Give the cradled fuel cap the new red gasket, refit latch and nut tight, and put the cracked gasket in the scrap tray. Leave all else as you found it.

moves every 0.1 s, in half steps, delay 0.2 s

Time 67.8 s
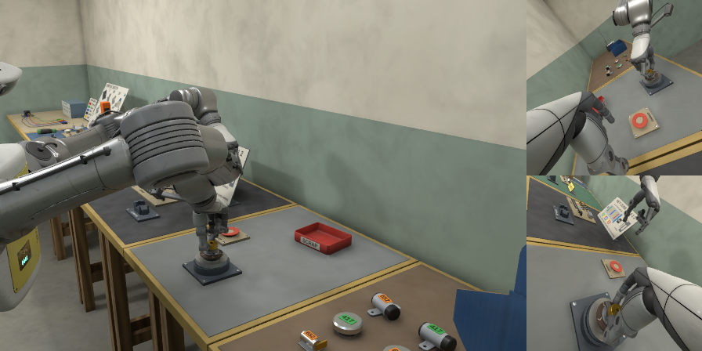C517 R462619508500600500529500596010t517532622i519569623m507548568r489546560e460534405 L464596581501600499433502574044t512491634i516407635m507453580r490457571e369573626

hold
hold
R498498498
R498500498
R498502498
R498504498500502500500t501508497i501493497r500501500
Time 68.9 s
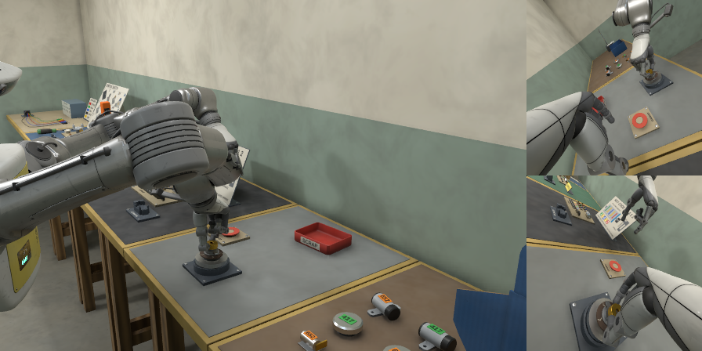C517 R462620509500600500531500595012t517531622i519570623m507548568r489546560e460534406 L464596581501600499433502574044t512491634i516407635m507453580r490457571e369573626

R496498498500556500500t500497500i500503500e483454544
R496498498500574500500t499496500i499504500
R498496498500590498500
R498496498498606498500m500499503r500499503
R498498500498612498500m500499506r500499506
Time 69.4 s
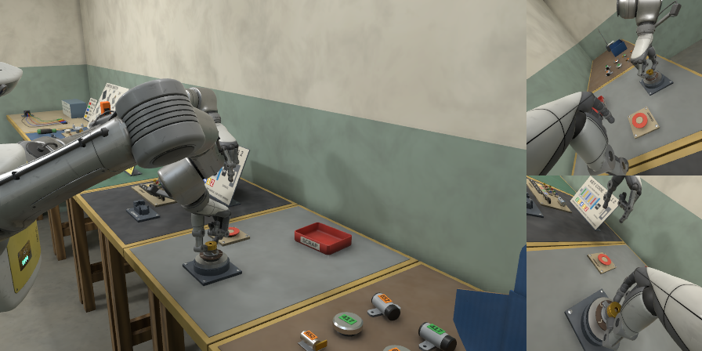C517 R462620508499600500566500575018t516527622i518575623m507548568r489546560e457525416 L464596581501600499433502574044t512491634i516407635m507453580r490457571e369573626

R498498500498614498500m500500506r500499506e481490619
R498498498498614498500m500500507r500499506
R496498498498614500500m500500506r500499505
R494500497498614500500r500499504
R496500498498614500500m500500502e491534582
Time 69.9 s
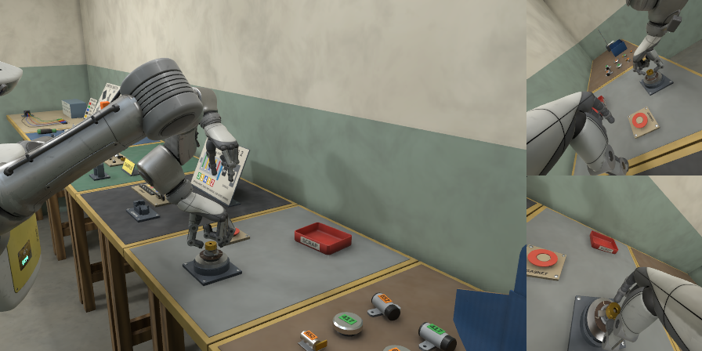C517 R463620508500600501599500485019t516526622i518575623m507547576r489544568e453523443 L464596581501600499433502574044t512491634i516407635m507453580r490457571e369573626

R496500500498612502500m500500501
R496498500498606502500r500500501
R496500498498568502500
R496498498500526500500
R496498496500504500500
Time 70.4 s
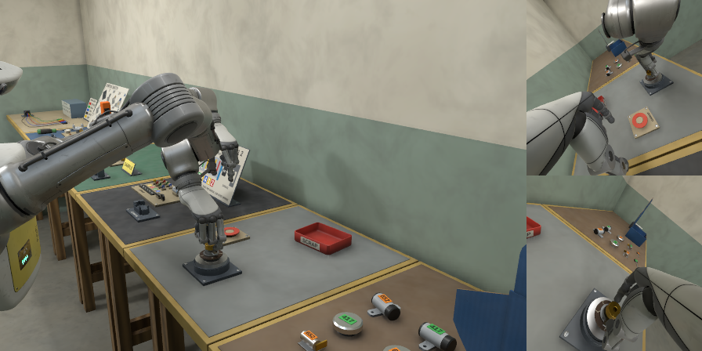C517 R462620509500600500544500410019t516526622i518575623m507547580r489543571e452532456 L464596581501600499433502574044t512491634i516407635m507453580r490457571e369572626

hold
Rt500501500i500499500
Rt501505500i500495500
hold
Rt501504500i501495500
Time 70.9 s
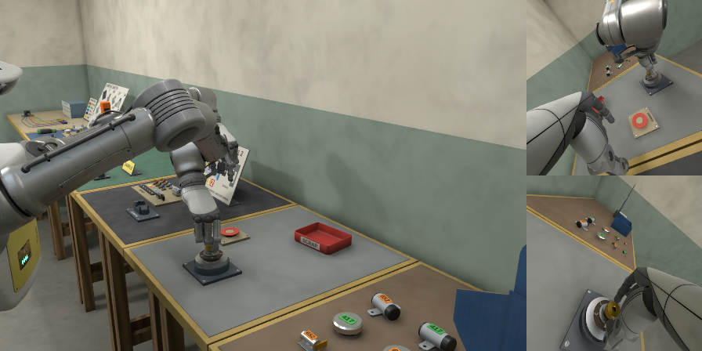C517 R462620508500600500539500408019t516526622i518575623m507547580r489543571e452532456 L464596581501600499433502574044t512491634i516407635m507453580r490457571e369572626

Rt499500500i500499500
Rt500503499i501496498m500500499r500500499
Rt500507498i501492497m500500497r500500497
Rt501511497i502489495m500500496
R498498498500492500500t500510497r500500497
R498498498500454500500t501511497i502489496m500500497r500500497
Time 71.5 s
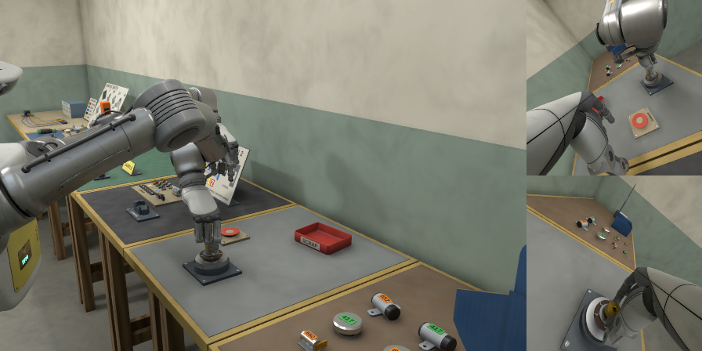C517 R462620508500600500539500408011t517532622i518570623m507547577r489543569e452532456 L464596581501600499433502574044t512491634i516407635m507453580r490457571e369572626

R498498498502414500500t501510497m500500497r500500497
R498498498502392500500t501510498m500500497r500500497e497460455
R498498498500388500500t500510498m500500497r500501497
R498496498500386498500t500509498m500500497r500501497
R498496498500386498500t500509497i502488495m500500497r500501497
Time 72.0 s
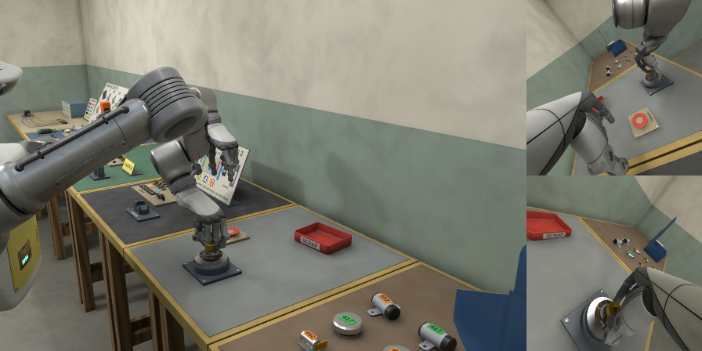C517 R462620508500600500590500456010t517533621i518571623m507547572r489543564e452525448 L464596581501600499433502574044t512491634i516407635m507453580r490457571e369572626

R498496496500386500500t500509497m500500497r500501498
R498496496502386500500t500509497m500501498r500501498e521506388
R499496494502386500500t500510498m500501498r500502499
R499496494502390502500t500510497i502489496e516522395
R501498492502402502500t500509497e509518418
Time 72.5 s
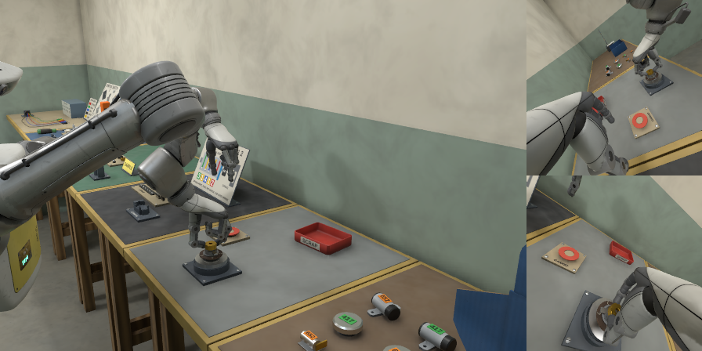C517 R462620509501600499584500554010t517533622i518570623m507548568r489546561e456523423 L464596581501600499433502574044t512491634i516407635m507453580r490457571e369573626

R505498494502418502500t500509497e513530435
R506498497502430500500t500508498
R508498497504450500500t500508498
R506500497504474502500t500508498
Rt500506499i501495498
